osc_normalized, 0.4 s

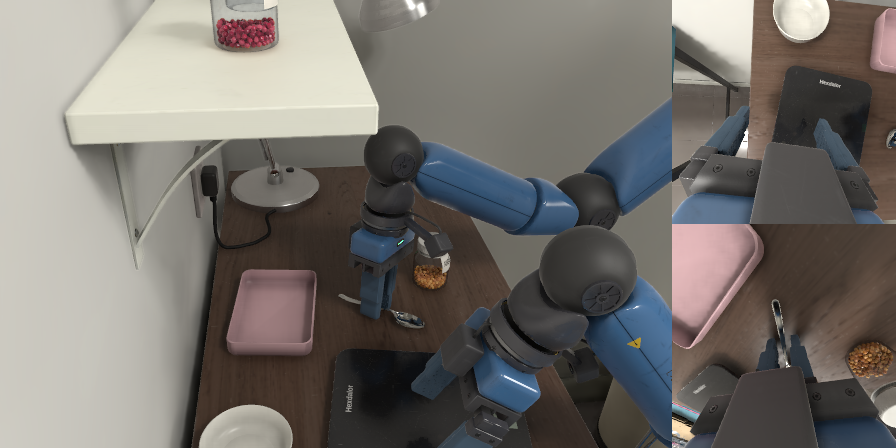R 644 -35 14, 6 9 -99, -53 -84 -11, 20. L 593 223 69, 50 1 -87, 0 -100 -1, 94. Camera 676 638 557, 3 -85 -52, -100 -4 0

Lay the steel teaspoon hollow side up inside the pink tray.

[0.001, 0.001, -0.003, 0.000, 0.000, 0.000, 0.99, 0.000, 0.000, 0.000, 0.000, 0.000, 0.000, -1.00]
